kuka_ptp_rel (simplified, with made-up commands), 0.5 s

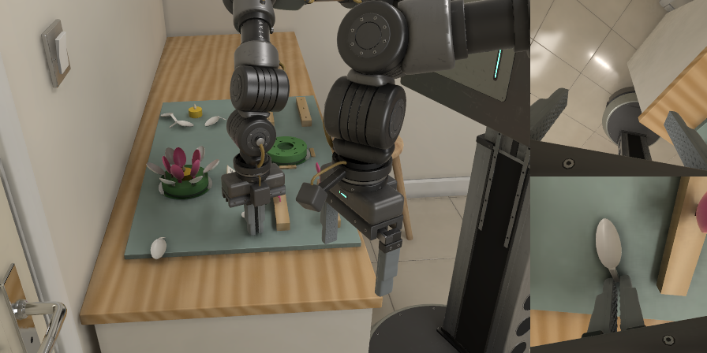R joints 101 2 -128 85 -53 14 89, 548 -75 27, 0 0 -100, -100 10 0, 6. L joints 119 28 -122 91 -72 25 149, 571 273 204, 0 0 -100, 0 -100 0, 110. Torso joints 748. Base. Camera 933 738 679, -39 -77 -51, -88 46 -3

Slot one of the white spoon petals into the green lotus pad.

R: PTP_REL {A1 -0.07, A2 -0.08, A3 -0.05, A4 -0.24, A5 0.05, A6 0.09, A7 -0.18}
R: GRIP(23.6)
